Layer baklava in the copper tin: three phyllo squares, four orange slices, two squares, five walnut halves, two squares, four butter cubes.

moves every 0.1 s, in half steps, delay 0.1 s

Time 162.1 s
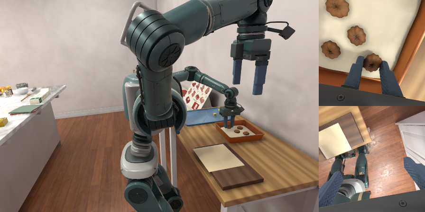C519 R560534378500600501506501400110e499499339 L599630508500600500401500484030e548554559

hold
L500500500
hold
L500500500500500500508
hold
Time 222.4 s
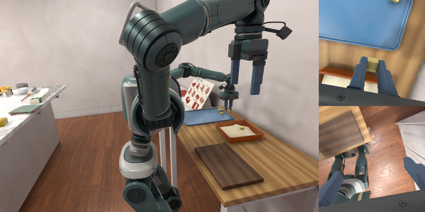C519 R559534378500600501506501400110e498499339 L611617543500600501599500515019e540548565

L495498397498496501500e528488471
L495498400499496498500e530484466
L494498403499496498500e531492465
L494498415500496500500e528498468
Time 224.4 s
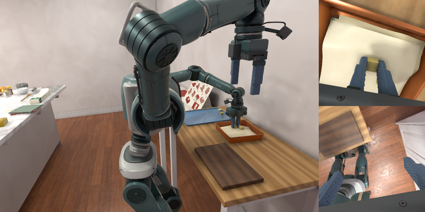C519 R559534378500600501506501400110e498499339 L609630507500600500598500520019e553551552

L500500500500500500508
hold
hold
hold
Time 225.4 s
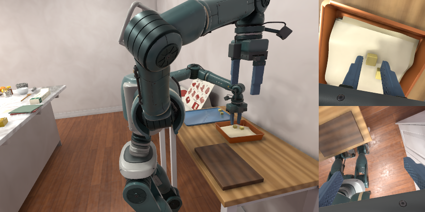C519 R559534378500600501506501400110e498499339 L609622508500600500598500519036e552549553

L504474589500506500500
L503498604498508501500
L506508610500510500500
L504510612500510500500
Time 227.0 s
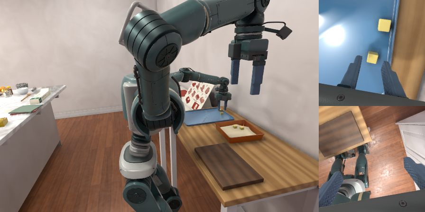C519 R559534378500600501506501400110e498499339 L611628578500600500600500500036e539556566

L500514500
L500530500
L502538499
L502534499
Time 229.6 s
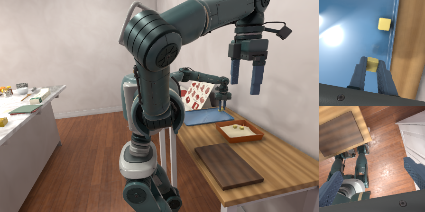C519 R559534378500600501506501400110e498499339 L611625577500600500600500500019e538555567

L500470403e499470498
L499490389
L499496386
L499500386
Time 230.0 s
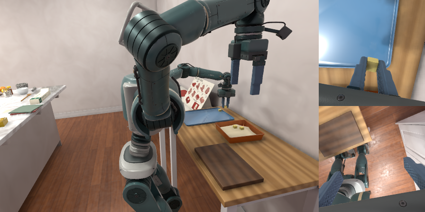C519 R559534378500600501506501400110e498499339 L611617559500600501600500500019e538549567

L500498388497500500500
L499498386
L499498386
L499500386
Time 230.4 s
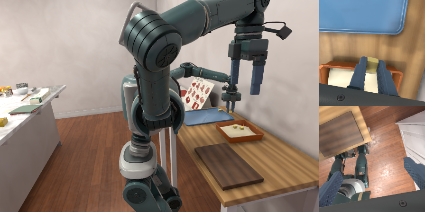C519 R559534378500600501506501400110e498499339 L611617534500600500600500500019e543548562

L499500386e540488453
L499498386
L499496389
L498500404
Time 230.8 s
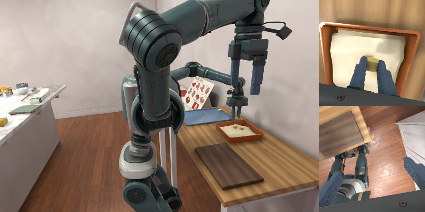C519 R559534378500600501506501400110e498499339 L611616510500600500600500500019e551546553

L499500424
L501500456
hold
hold
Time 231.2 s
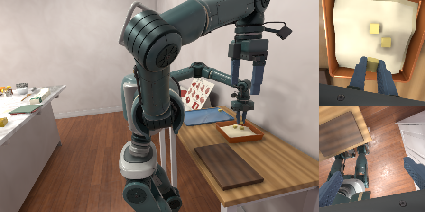C519 R559534378500600501506501400110e498499339 L611616494500600500600500500019e557545544

hold
hold
L500520500
L500540500
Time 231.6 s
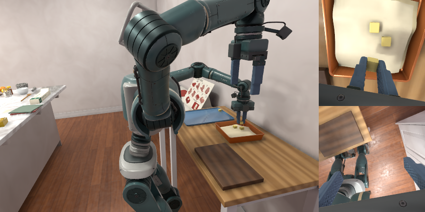C519 R559534378500600501506501400110e498499339 L611616494500600500600500500019e557546544

L498550501
L500548500
L500542500
L500532500
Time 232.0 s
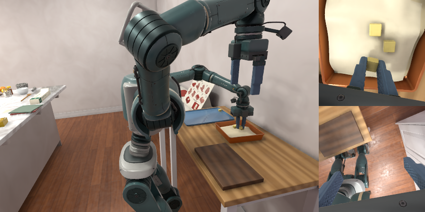C519 R559534378500600501506501400110e498499339 L611626494500600500600500500019e558550543

L500518500
hold
hold
hold
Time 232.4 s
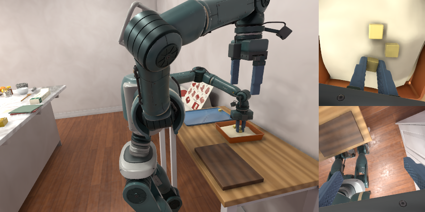C519 R559534378500600501506501400110e498499339 L611630493500600500600500500019e558552543

L498500501500500500508
hold
hold
hold
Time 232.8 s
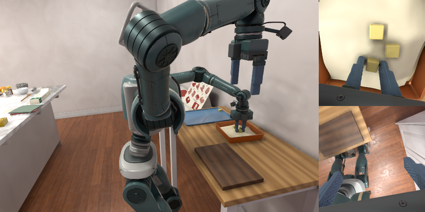C519 R559534378500600501506501400110e498499339 L610630494500600500600500500027e558552543

hold
hold
L503470500
L501444504500500500509
L500434523498490497500
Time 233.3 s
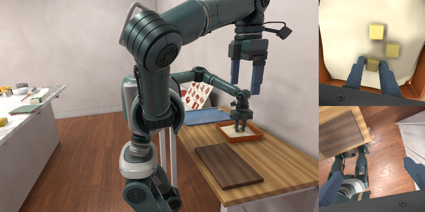C519 R559534378500600501506501400110e498499339 L611628494500600500600500500027e558551543

L500446546496480495500
L502470567493470495500
L499492577493466495500e461494554
L499504582493464495500e460500552
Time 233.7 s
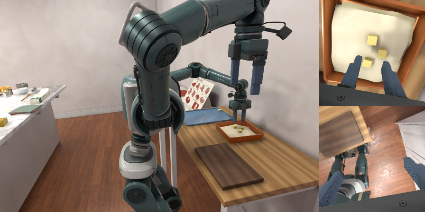C519 R559534378500600501506501400110e498499339 L611617502503600497599497514036e553546551

L502504583493464495500e457502549
L502506583492464493500e459508545
L502506583492464493500e455506543
L500506584493464495500
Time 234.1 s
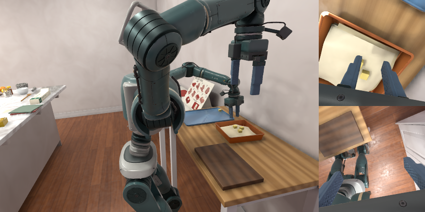C519 R559534378500600501506501400110e498499339 L611618520509599494592495540036e543547562

L500504584495464494500
L500504584494464492500
L500506584492466493500
L502504583493466495500
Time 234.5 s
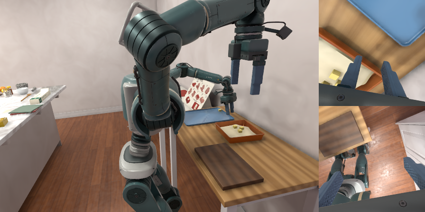C519 R559534378500600501506501400110e498499339 L611619538515598492577493563036e534549569

L502504583495464494500
L502504583494464492500
L500504584492464493500
L502504583493464495500
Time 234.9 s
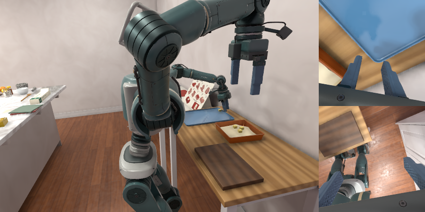C519 R559534378500600501506501400110e498499339 L611620556522597492558494582036e527551574

L500504584495464494500
L500504584494464492500e482504509
L501506586494464492500e489502506
L501510586495466494500
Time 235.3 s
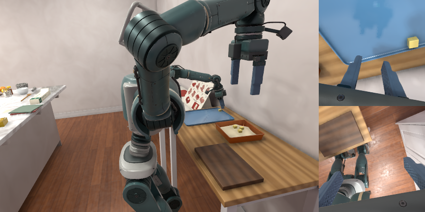C519 R559534378500600501506501400110e498499339 L611621574529596493533497594036e522553577

L502518583493468495500
L499530567496478495500
L500536546499488498500
L500526523
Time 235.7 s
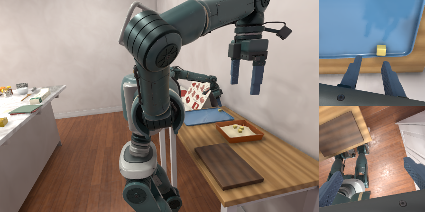C519 R559534378500600501506501400110e498499339 L612625591534594496512500599036e522555577

L501510507500498500500
hold
hold
L501514502502506499500
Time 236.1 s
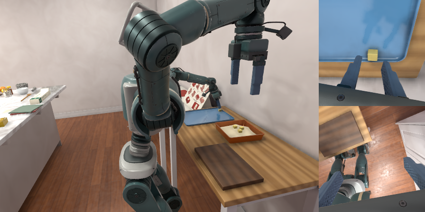C519 R559534378500600501506501400110e498499339 L612628594534594497509500600036e523557576

L502530503500512500500
L502538503500510500500
L501534502
L500520500
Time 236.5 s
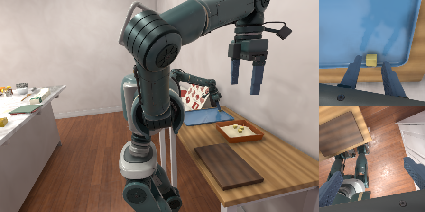C519 R559534378500600501506501400110e498499339 L612633594534594495515500599036e525559575

hold
hold
L500500500500500500497
L500500500500500500496
hold
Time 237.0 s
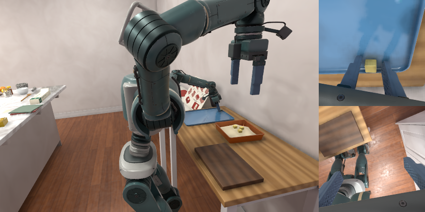C519 R559534378500600501506501400110e498499339 L612636594534594495515500599035e526561575

L499500498500500500497
hold
L500500500500500500497
hold
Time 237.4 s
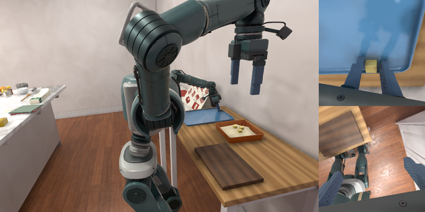C519 R559534378500600501506501400110e498499339 L612636594534594495515500599029e526560575

L500500500500500500497
hold
L500500500500500500497
hold
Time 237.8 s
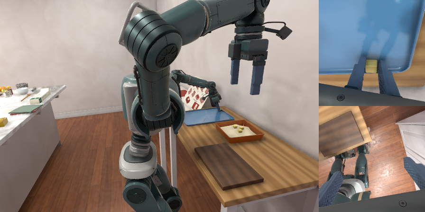C519 R559534378500600501506501400110e498499339 L612636594534594495515500599023e526560575

L500500500500500500497
hold
hold
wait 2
L500470500
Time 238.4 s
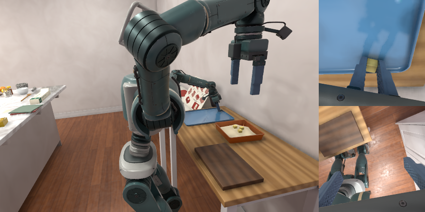C519 R559534378500600501506501400110e498499339 L612636594534594495515500599019e526560575

L502438499
L501420489500504500500
L499422476500512500500
L497442451500522500500
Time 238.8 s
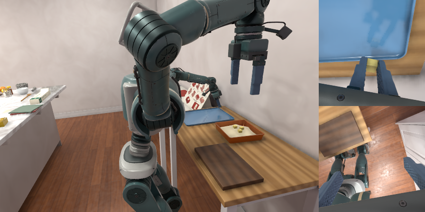C519 R559534378500600501506501400110e498499339 L612625593534594495516500599019e523556576

L494468431498532501500
L494488421498538501500
L494496421500538500500
L494498421500538500500e502490499
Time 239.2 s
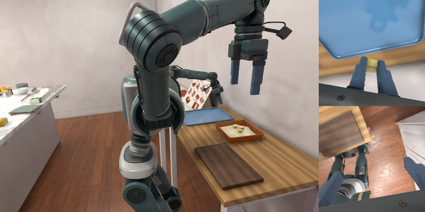C519 R559534378500600501506501400110e498499339 L611616580532594487537500593019e520554578

L494498421498538501500
L494500418498538501500
L492502419500538500500
L494500421500538500500
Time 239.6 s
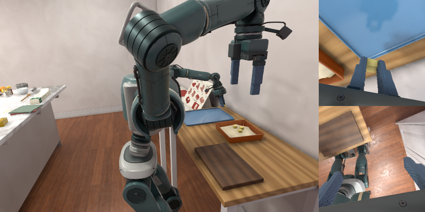C519 R559534378500600501506501400110e498499339 L610616563527594479561500579019e521552577

L494498421500538500500
L494500421498538501500
L492500422498536501500
L491500423500536500500
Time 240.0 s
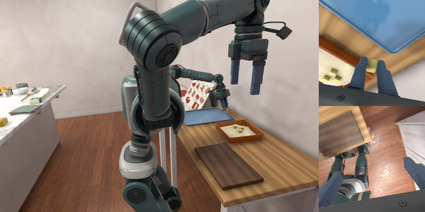C519 R559534378500600501506501400110e498499339 L608616546520594472581500558019e524552576

L492498422500538500500
L492498422498538501500
L492500422498536501500
L492500422500536500500e537494476
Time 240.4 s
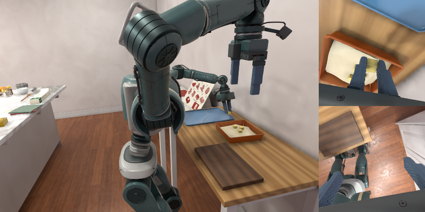C519 R559534378500600501506501400110e498499339 L606616530511594468594500534019e530552572

L492498422500538500500e536494474
L491498423500538500500e535492473
L492500425500536500500
L494498431500534500500
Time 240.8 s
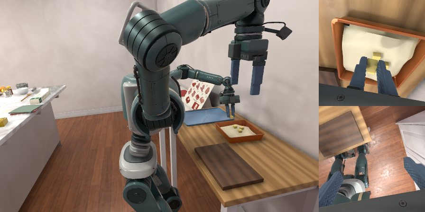C519 R559534378500600501506501400110e498499339 L604616513502594466600500506019e538551567

L493500439498530501500
L496500462499518498500
hold
L500500500500500500500
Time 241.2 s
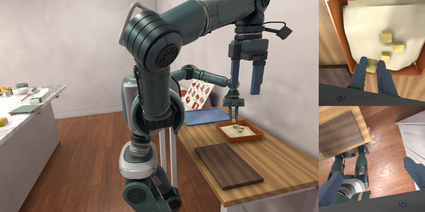C519 R559534378500600501506501400110e498499339 L603616501495594466599500486019e544551561

hold
L500504500
L500520500
L498538501
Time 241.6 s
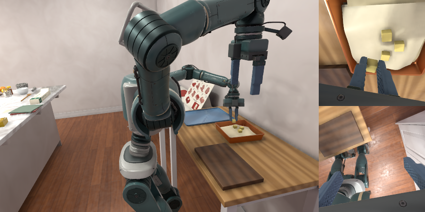C519 R559534378500600501506501400110e498499339 L603616500495594466599500485019e544551561

L500548503
L500548500
L500542500
L500532500
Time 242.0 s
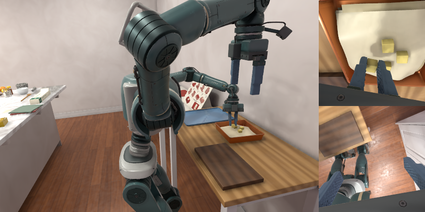C519 R559534378500600501506501400110e498499339 L603625501495594466599500486019e545555561

L500518500
hold
hold
hold
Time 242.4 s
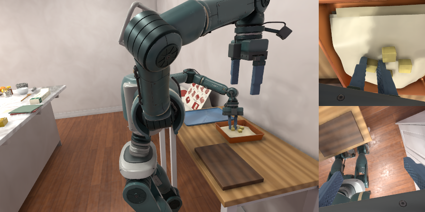C519 R559534378500600501506501400110e498499339 L603629501495594466599500486019e546557560

L501500502500500500508
hold
L500500500
hold
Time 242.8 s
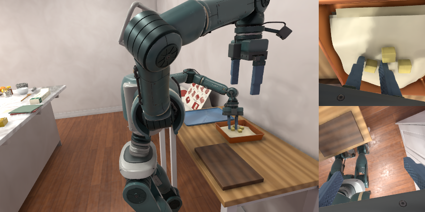C519 R559534378500600501506501400110e498499339 L603629501495594466599500486027e546557560

hold
hold
L500474500
L497446500500500500540
L487424500500500500540
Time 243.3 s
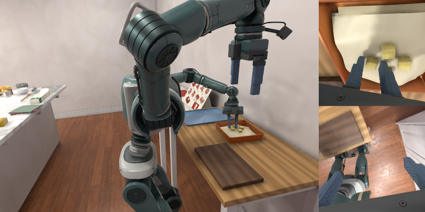C519 R559534378500600501506501400110e498499339 L603626501495594466599500486027e545557560

L469418499500500500540
L447424501500500500540
L427434501500500500535
L420440502498500501500
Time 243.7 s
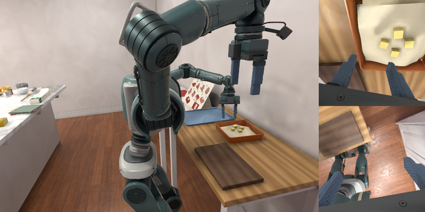C519 R559534378500600501506501400110e498499339 L594610501496594466599500486059e540550565

L417442502e444478536
L417442502e447476529
L419442500
L429452500
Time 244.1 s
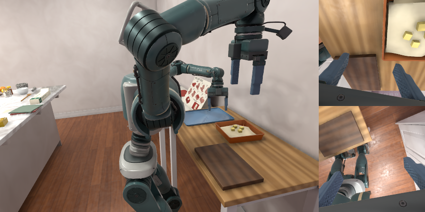C519 R559534378500600501506501400110e498499339 L577597501496594466599499486080e528545573

L446462499
L470480501
hold
L500500500
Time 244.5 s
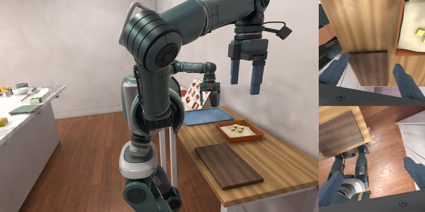C519 R559534378500600501506501400110e498499339 L567590502495594466599500486080e520544577

hold
hold
hold
hold
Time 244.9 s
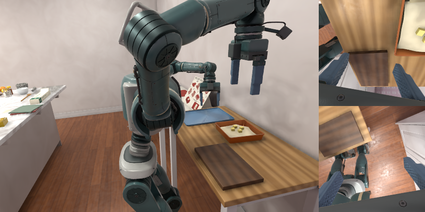C519 R559534378500600501506501400110e498499339 L567590502495594466599500485080e520544577

hold
hold
hold
hold
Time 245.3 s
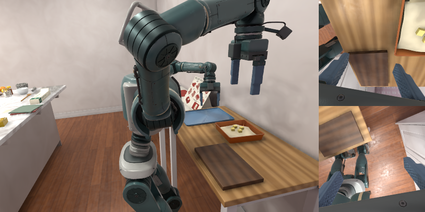C519 R559534378500600501506501400110e498499339 L567590502495594466599500485080e520544577

done
